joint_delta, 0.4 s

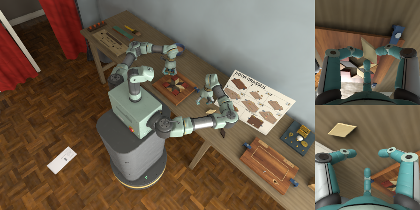R joints 94 40 -89 103 -124 113 98, 496 -196 884, 0 1 -100, -31 95 1, 57, tips 0 -37 139, 32 18 138, -31 18 138. L joints 88 35 -80 97 -133 122 58, 519 170 884, 1 0 -100, 79 61 0, 29, tips 0 29 132, 16 -10 132, -16 -11 132. Torso joints 262. Base. Camera -337 -496 1995, 42 38 -83, 71 -70 4

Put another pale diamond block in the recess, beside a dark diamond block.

R479544516485474516639501t500499501i499500499m500500500 L495476498546506500504485t500490494i498507498m501508497 B500500500
